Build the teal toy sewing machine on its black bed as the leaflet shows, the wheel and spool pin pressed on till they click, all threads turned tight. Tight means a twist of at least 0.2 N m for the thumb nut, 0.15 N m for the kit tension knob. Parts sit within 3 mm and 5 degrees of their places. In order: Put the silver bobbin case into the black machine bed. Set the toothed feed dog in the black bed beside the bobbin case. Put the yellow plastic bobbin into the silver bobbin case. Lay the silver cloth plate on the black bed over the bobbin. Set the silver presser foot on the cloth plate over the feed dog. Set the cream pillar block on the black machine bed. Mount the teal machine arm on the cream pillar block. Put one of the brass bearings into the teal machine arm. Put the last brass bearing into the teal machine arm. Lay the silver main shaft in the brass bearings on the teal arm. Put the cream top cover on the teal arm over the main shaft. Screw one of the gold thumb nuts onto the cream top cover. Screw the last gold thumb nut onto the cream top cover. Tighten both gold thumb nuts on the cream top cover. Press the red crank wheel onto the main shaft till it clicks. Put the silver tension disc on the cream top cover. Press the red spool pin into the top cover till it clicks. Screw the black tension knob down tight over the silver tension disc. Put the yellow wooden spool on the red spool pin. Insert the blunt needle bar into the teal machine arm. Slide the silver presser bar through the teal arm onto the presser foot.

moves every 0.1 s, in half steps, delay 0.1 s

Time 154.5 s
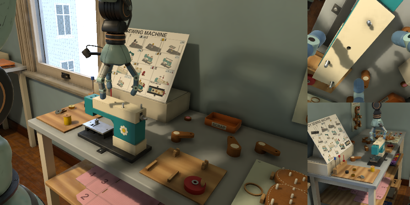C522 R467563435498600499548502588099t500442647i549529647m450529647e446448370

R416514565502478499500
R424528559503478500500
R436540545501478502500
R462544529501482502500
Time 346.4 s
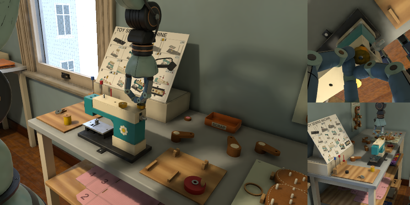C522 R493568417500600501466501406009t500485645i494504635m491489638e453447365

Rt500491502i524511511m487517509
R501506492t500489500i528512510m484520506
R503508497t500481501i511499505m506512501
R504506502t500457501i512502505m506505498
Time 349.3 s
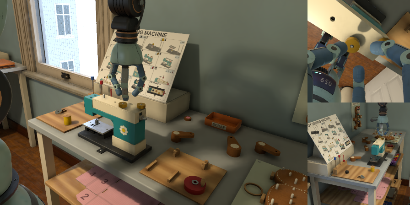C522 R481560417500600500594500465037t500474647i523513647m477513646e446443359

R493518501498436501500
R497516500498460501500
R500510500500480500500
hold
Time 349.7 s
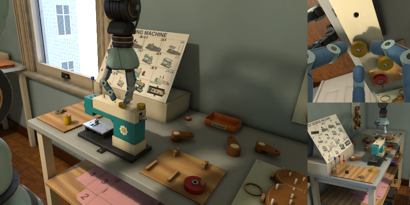C522 R479563417499600500600501506037t500474647i523513647m477513646e446444360

hold
hold
R500506500
R500514500
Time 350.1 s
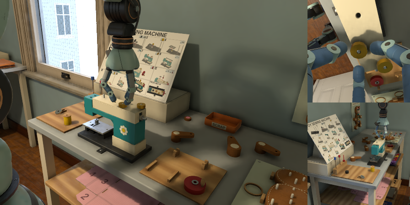C522 R480564417500600500600501507037t500474647i523513647m477513646e447444361

R500516500
R500516500
hold
hold
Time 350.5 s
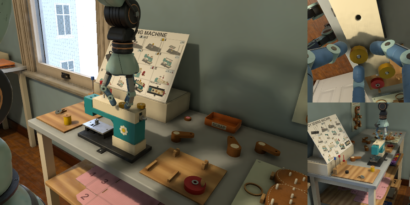C522 R479567417499600500600501507037t500474647i523513647m477513646e448445362

hold
R500502500t500505500i495498500m504498500
hold
R500502500t500505500i495498500m504498500
R500502500t500505500i495497500m504498500
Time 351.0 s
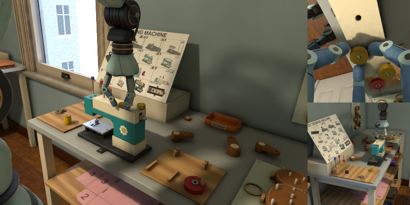C522 R479567417499600500600501507029t500478647i519511647m480512646e448445363

R501502502m504498500
R503502500t500503499i496497498m503498499
R504502499500506500500t500513493i483490490m516490491
R506502500500512500500t500522487i473485481m526485482
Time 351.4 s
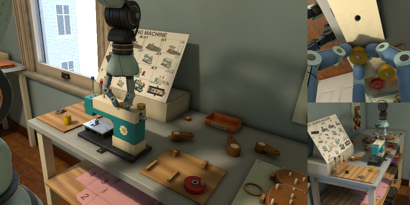C522 R480568417499600500600501506022t500481647i516509647m483510646e448445363

R506500500500520500500t500522487
R504498499500526500500t500524486i473485480m526484481
R504498499500530500500t500527484i471483477m528483479
R504498499502530499500t500528482i469482475m529482477
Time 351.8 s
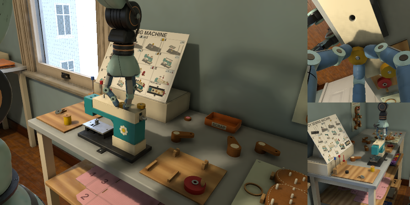C522 R480568417499600500600501491019t500481646i514508645m486509645e448445363

R502498499502530499500
R502498499500528500500t500528483m528481478
R504498499500518500500t500528483m527480477
Rt500529482i468482474m528479476
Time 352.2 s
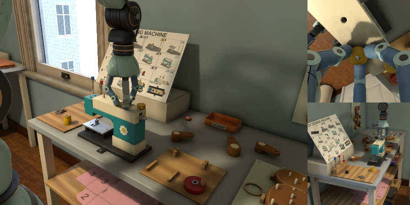C522 R480568417499600500596501470018t500482646i515508645m487510645e448445363

hold
hold
R502498499500512500500
R502498499500520500500
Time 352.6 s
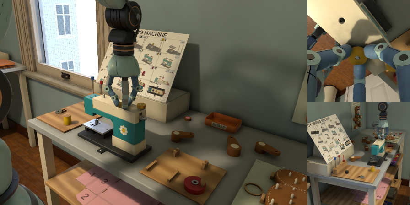C522 R480568417499600500594501465018t500482646i515508645m487510645e448445363

R503498497500524500500m527478476
R503498497499524498500
hold
R503498497500506500500
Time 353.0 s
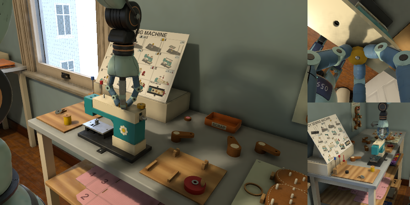C522 R480568417499600500589500453018t500481646i515508645m486509645e448445363

hold
hold
R500498500t500523487i474486482m522484483
R498496501t500508496i490495495m508493495
R498494501t500499500i501500500m499500500
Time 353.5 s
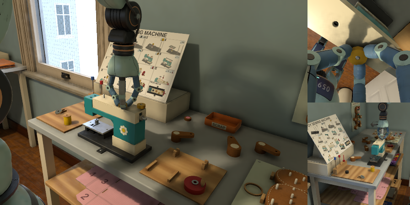C522 R480568417499600500588501453019t500481646i515508645m486510645e448445363

R496494501t500497500i502501500m498501500
R496494501t500495500i503502500m497502500
R498494501t500496500
R500492500t500498500i501500499m498500499
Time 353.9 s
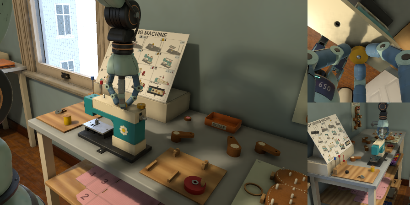C522 R479567417499600500588501453027t500477646i518510646m483512645e448445362

R500490500
R500488500i503502500m498500500
R500486500t500499501m497501502
R500486500i503502501m497501502
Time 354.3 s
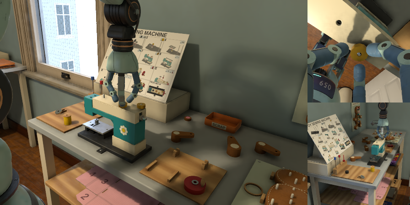C522 R479565417499600500588501453030t500476646i520511645m481512645e447444361

R500490500t500499500
R500494500t500499500i501501501
Rm499500500
hold
